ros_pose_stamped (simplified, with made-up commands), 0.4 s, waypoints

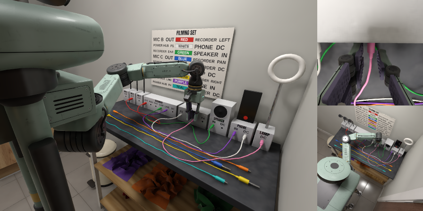R 721 -111 912, 7 -1 -100, 2 -100 1, 20. Base. Camera 59 -414 1252, 73 58 -37, 63 -78 3
pose: {position: {x: 0.7206, y: -0.1112, z: 0.9124}, orientation: {x: 0.999, y: 0.008, z: 0.033, w: 0.004}}
gripper: {position: 0.0200}
base: {forward: 0.0000, left: 0.0000, turn_left: 0.000}

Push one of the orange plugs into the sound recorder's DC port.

pose: {position: {x: 0.6750, y: -0.0356, z: 0.9438}, orientation: {x: 0.988, y: 0.152, z: 0.037, w: -0.006}}
